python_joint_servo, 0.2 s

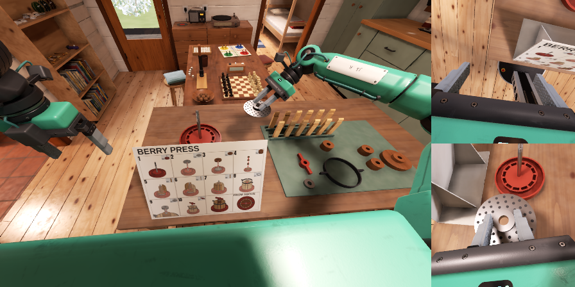R joints 94 55 -94 92 -45 72 -73, 597 -217 258, -15 69 -71, 98 22 1, 37. L joints 110 72 -80 137 -64 104 -110, 350 298 337, 0 0 -100, 1 -100 0, 110. Torso joints 633. Base. Camera 130 -6 616, 61 -5 -79, -8 -100 0
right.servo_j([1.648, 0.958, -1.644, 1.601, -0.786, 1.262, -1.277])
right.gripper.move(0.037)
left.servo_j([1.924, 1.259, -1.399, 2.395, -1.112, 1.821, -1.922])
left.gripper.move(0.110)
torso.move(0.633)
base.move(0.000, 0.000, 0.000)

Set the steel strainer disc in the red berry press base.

right.servo_j([1.660, 0.833, -1.648, 1.599, -0.775, 1.249, -1.264])
right.gripper.move(0.000)
left.servo_j([1.929, 1.257, -1.395, 2.391, -1.105, 1.826, -1.921])
torso.move(0.629)
